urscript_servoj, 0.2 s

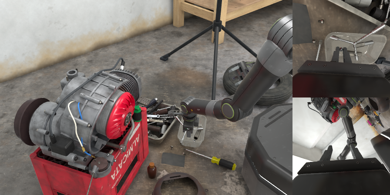R joints 25 3 38 102 -105 -165, 457 -37 315, -21 95 23, -67 3 -74, 58. L joints 20 3 46 13 -58 37, 502 205 61, 12 -14 -98, 62 -76 18, 12. Torso joints 229. Camera -333 1043 1117, 67 -47 -58, -60 -80 -4
servoj([0.4434, 0.0553, 0.6554, 1.7821, -1.8331, -2.8818]) # right
rq_move(120) # right
servoj([0.3506, 0.0463, 0.7981, 0.2253, -1.0179, 0.6479]) # left
rq_move(227) # left
set_torso([0.229])

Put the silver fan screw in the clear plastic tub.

servoj([0.4024, 0.0475, 0.6349, 0.2480, -0.9042, 0.6236]) # left
rq_move(255) # left
